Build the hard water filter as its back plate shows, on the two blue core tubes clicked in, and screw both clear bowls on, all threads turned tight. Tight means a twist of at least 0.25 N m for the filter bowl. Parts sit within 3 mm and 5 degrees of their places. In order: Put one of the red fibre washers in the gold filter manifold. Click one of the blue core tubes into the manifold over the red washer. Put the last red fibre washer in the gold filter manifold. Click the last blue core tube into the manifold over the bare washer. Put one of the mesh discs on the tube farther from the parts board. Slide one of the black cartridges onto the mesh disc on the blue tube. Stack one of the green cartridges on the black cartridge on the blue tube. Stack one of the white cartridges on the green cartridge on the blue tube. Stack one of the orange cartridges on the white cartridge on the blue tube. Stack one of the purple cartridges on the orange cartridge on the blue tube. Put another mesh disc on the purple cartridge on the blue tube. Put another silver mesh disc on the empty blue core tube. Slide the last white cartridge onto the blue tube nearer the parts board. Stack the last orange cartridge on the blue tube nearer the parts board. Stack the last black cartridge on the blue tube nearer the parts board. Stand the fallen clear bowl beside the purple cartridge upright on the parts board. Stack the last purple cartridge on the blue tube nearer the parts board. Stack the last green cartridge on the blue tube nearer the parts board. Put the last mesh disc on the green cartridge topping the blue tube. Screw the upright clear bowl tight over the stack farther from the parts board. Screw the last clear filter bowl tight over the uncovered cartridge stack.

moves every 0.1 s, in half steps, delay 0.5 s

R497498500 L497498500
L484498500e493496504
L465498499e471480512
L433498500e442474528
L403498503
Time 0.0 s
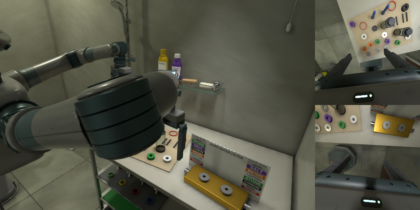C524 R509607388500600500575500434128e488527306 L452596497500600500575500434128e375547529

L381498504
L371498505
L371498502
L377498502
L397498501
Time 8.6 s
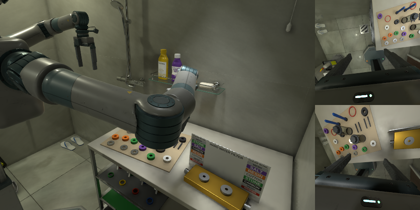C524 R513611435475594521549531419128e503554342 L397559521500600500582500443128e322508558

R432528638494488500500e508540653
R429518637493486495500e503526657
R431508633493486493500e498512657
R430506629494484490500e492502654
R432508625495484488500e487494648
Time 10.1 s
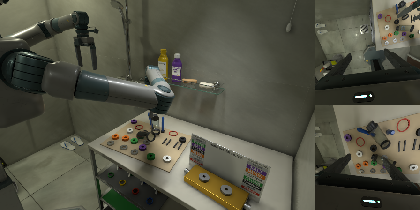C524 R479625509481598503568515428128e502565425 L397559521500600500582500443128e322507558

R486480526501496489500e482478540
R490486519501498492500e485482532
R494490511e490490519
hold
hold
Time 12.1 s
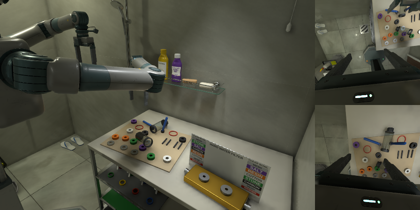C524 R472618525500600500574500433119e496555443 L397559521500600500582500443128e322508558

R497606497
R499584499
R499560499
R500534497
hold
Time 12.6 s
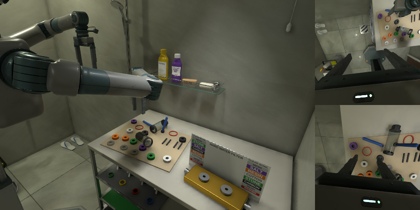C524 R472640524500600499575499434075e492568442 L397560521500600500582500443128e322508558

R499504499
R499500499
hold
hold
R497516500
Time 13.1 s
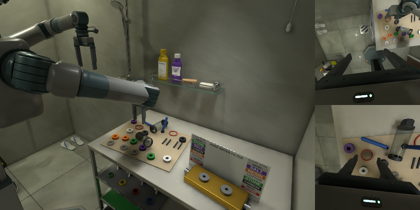C524 R471655524500600499575499434075e490573442 L397559521500600500582500443128e322508558

R497534503
R497548503503500500500
R497550503
R497542500
R497532497
hold
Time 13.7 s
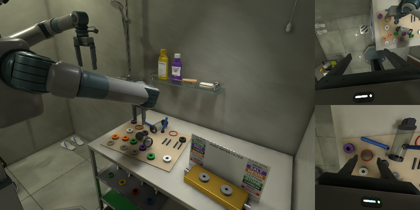C524 R471656524500600499575500434075e489575443 L397559521500600500582500443128e322508558

hold
hold
R499500499
hold
hold
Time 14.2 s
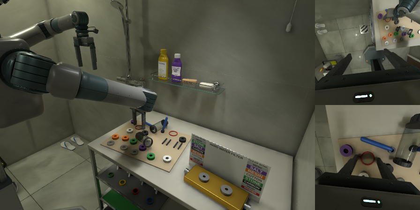C524 R471665525500600500575500434075e487579443 L397560521500600500582500443128e322508558

R499502499
R499506499
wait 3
R499502499
R499498499500500500478
hold
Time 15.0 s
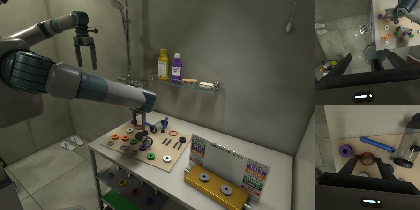C524 R471666525500600500575500434075e486579443 L397559521500600500582500443128e322508558

R499496499
hold
hold
R499496499500500500494
hold
hold
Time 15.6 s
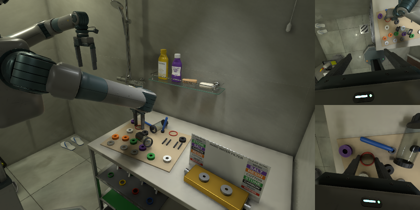C524 R471666525500600500575500434057e486579443 L397560521500600500582500443128e322508558

R499474499
R499446499e513472502
R500408497e523454501
R502380496e528440502
R504364489e533434495
R507358481e535432488
R517368456e543438467
R528384432e550446445
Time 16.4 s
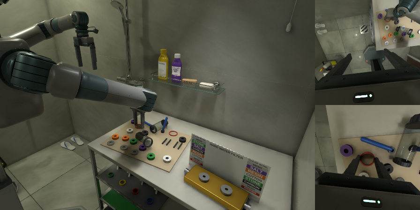C524 R471663525500600500575500434057e487577443 L397559521500600500582500443128e322508558

R543412403e556458418
R551438385e557470396
R559466373e554480383
R559484368
R561492366
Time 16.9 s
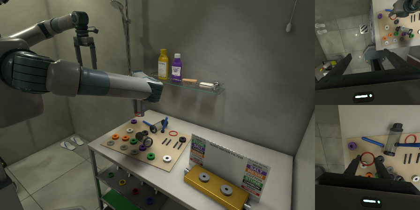C524 R472637522500600501575500434057e495564440 L397559521500600500582500443128e322507558

R561494366
R561496366
R561496366
R562496368
R563496369
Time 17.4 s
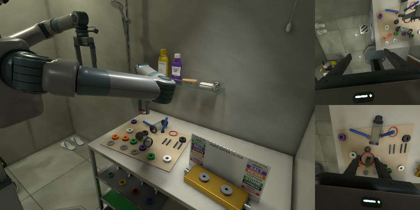C524 R484624498500600501575500434057e509557412 L397560521500600500582500443128e322508558

R567498371e499468370
R571498375
R575500377
R578502380
R584504383
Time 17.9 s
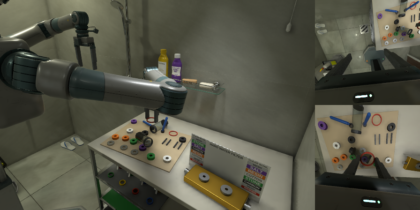C524 R497624470500600501575500434057e513554383 L397559521500600500582500443128e322508558

R589504386
R593506391
R597506393502500496500
R601508397503500495500
R604508400505502493500
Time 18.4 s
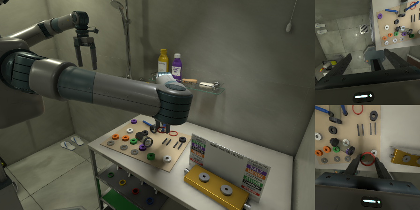C524 R511624448500600500575500434057e511548362 L397559521500600500582500443128e322508558

R606508403507500493500
R606508403507500493500
R606508403506500492500
R606510403506500492500
R605516404506500492500
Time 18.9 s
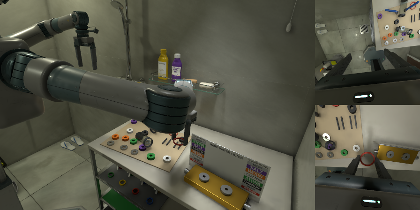C524 R533626423501600502575500434057e505542342 L397559521500600500582500443128e322508558

R603524406506500492500
R597544411506500492500
R585568422506500492500
R567592440
R545602457e519540542
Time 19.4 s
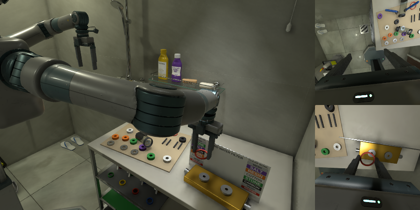C524 R556629404504600507575501434057e501538334 L397559521500600500582500443128e322508558

R524592476
R512568489
R502540496
R497520497
hold
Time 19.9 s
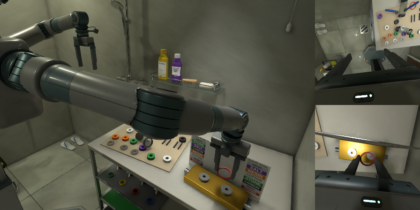C524 R573639388508599511575501434057e502541336 L397559521500600500582500443128e322508558

R497500500
hold
hold
hold
hold
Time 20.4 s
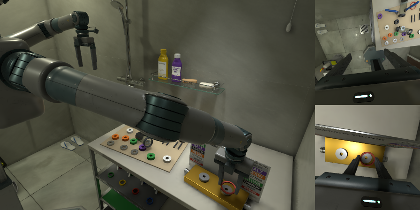C524 R577653385509599511575500434057e504547341 L397559521500600500582500443128e322508558

hold
hold
R494496500
hold
hold
R496496501
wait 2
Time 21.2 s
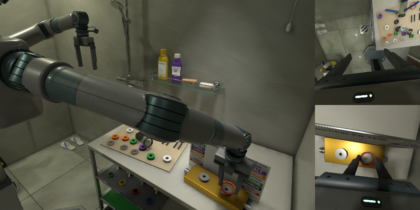C524 R577654385509599511575500434057e504547342 L397559521500600500582500443128e322508558

hold
R494498502
R490500504
R490504504
R493506501
R496508501
R497506500
R500504503
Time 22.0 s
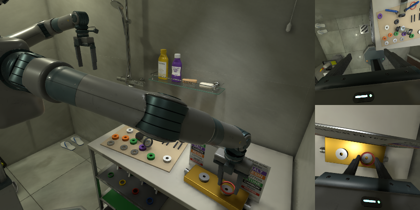C524 R576654386509599511575500434057e504547341 L397559521500600500582500443128e322508558

R502502506
R502504506
R501508504
R499510501493500504500
R497512500487500509500
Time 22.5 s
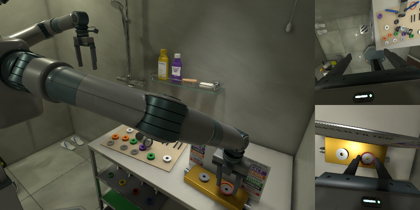C524 R575655386509599511575501434057e504547342 L397559521500600500582500443128e322508558

R496512498482500513500
R496512498484502515500
hold
hold
R496498498499500501500
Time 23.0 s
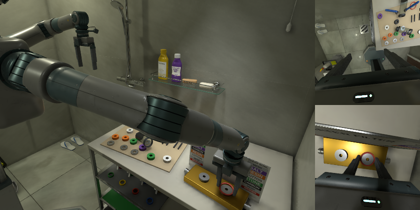C524 R576657387508599509575500434057e505550345 L397559521500600500582500443128e322508558

hold
hold
hold
R499496501500500500512
R497496500
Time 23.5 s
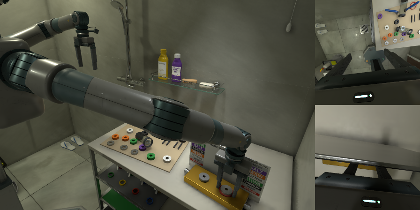C524 R576660387500600500575500433057e507553352 L397560521500600500582500443128e322508558

hold
hold
hold
hold
R497472500
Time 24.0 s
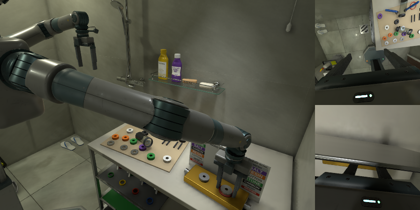C524 R576660387500600500575500433063e507554352 L397559521500600500582500443128e322508558

R497442500
R496404501
R494376502
R491360511500502500500
R487354522500506500469
R479360540500510500500
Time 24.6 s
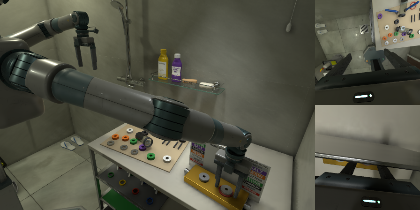C524 R576656387500600500575500434069e507552351 L397560521500600500582500443128e322508558

R471368561500514500500
R461386580499518501500
R453402598499524501500
R448422613500526500500e519492542
R443436623500528500500e522496555
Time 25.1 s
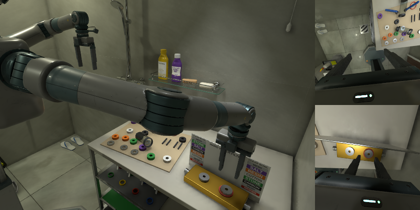C524 R574630390501600501573500432038e505542343 L397559521500600500582500443128e322508558

R440454628501530501500e523498562
R437466631501532501500
R438480632501532501500
R437490634500532500500
R438500635500532500500
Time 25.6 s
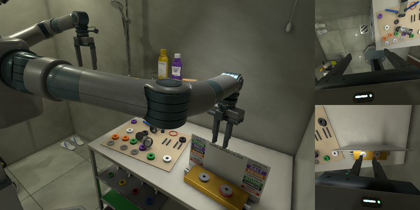C524 R566611410501600500561499421038e507539347 L397559521500600500582500443128e322508558

R435508635500532500500
R437514634500532500500
R437518634501532501500
R437520634500532506500
R434522633499532508500e502518626
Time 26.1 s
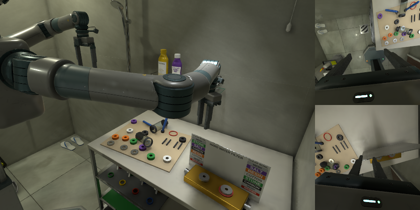C524 R553607437500600500541500409038e512541362 L397559521500600500582500443128e322508558

R434522633499532514500
R432520635500530516500
R431520633499530517500
R431522633499530517500
R433528632500532516500
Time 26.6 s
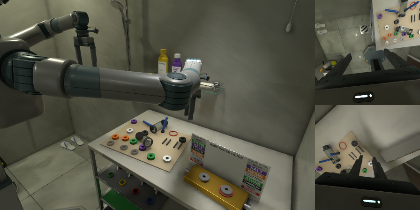C524 R541611465498600499520500402038e514545385 L397559521500600500582500443128e322508558

R436540626502530517500
R445562607503526516500e459536608
R457580581503518513500
R472580549504512510500
R484566525
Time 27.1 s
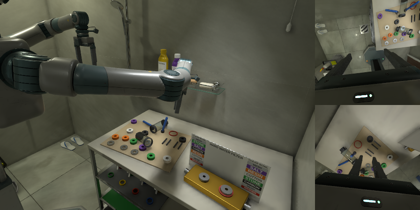C524 R529616490487599500500500400038e512549406 L397559521500600500582500443128e322508558

R494540508
R496520501
hold
R497500500500500500500
hold
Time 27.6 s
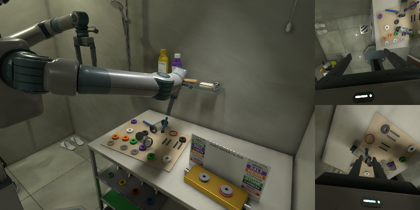C524 R520631509476597503485500401038e503558427 L397560521500600500582500443128e322508558

hold
hold
hold
hold
hold
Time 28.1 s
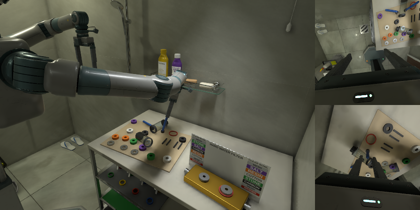C524 R519634509476597504484500401038e503559428 L397559521500600500582500443128e322508558

R499498496
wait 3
R493516498
R489536499
R482558500
R479568500
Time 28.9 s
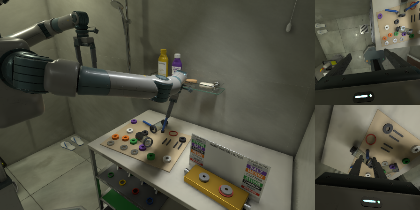C524 R520634509476597504484500401038e503559428 L397559521500600500582500443128e322508558

R480564499
R483552499
R489532499
hold
hold
R499498499500500497462
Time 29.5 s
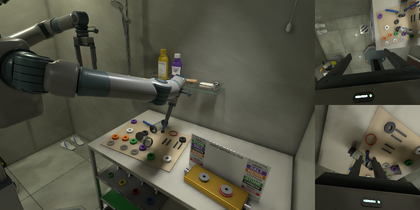C524 R517643509476597504484500401038e501565428 L397559521500600500582500443128e322508558

hold
hold
R497496497500500500500
hold
hold
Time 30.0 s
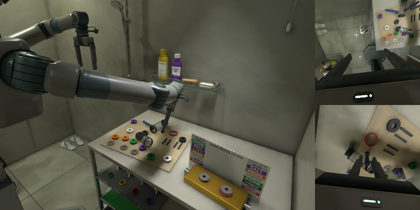C524 R516649509476597504484500401038e500567429 L397559521500600500582500443128e322508558

R502472496
R506444495e508468501
R511406488499498496500
R513382475498496489500
R523374453498490486500
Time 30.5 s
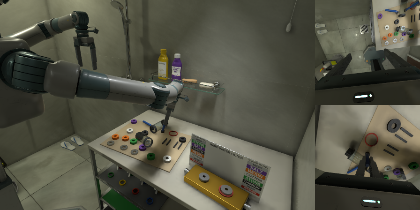C524 R516649510477597504484500401014e500567428 L397559521500600500582500443128e322508558

R534382427498484483500
R547404402498478483500
R554422386498474483500e534452403
R557438377498472483500e529458394
R559444373498472483500e524462391
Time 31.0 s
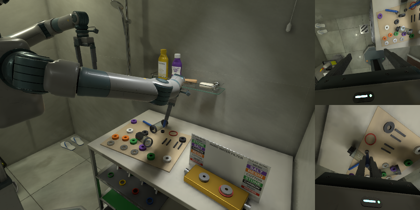C524 R518634507480598503485501401014e505558422 L397559521500600500582500443128e322508558

R559448373500470484500e518464391
R559446373499470487500e511470392
R559448373501470492500e506470396
R557446372499470496500
R556446373499470499500
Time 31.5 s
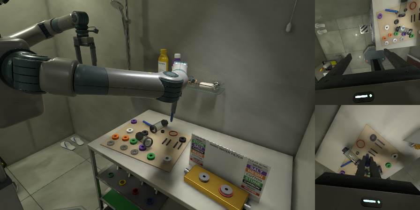C524 R529617487493600501502501400014e513548401 L397559521500600500582500443128e322508558

R554448374499470499500
R556450373500472500500
R556452370500472500500
R558456369500470500500
R558464369499470499500
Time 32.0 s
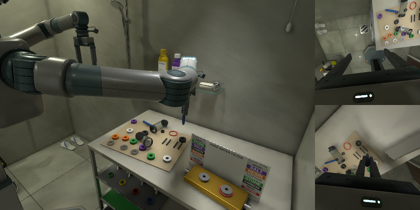C524 R542606461500600501523501403014e514542377 L397560521500600500582500443128e322508558

R558474369499468499500
R558484366499468499500
R558498366499468499500
R558512366499470499500
R555532372499470499500
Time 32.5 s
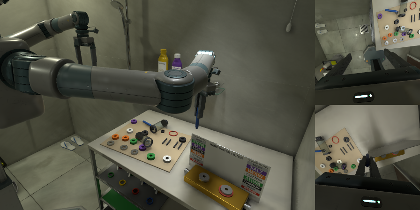C524 R554597434500600501543501410014e511538358 L397559521500600500582500443128e322508558

R553552379499472499500
R546578395499476499500
R536600414499480499500
R525614441499486499500
R515618460499490499500e501520507
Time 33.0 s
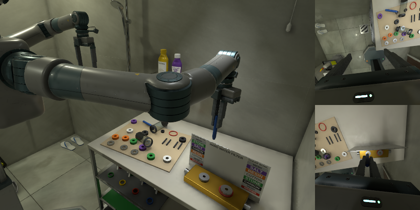C524 R565596410500600501561501420014e507536347 L397559521500600500582500443128e322508558

R507598478e503518513
R502572487e503514513
R499542496e506506513
R497520500e505504512
Re502504509
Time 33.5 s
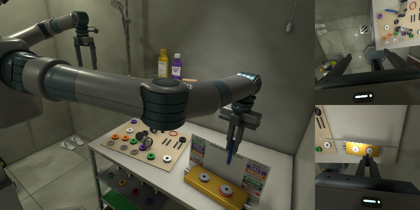C524 R575615389499600500573500432014e505539341 L397559521500600500582500443128e322508558

hold
hold
hold
hold
hold
